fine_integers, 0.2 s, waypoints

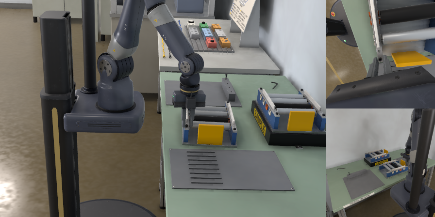R 334 -203 76, 0 0 -100, 99 11 0, 15. Base. Camera 184 -1636 756, 4 92 -40, 100 -3 4
33369,-20301,7555,-20969,-23368,-52,1541,0,0,0

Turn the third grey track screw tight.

33364,-20341,7562,-15409,-27344,-42,1541,0,2,0
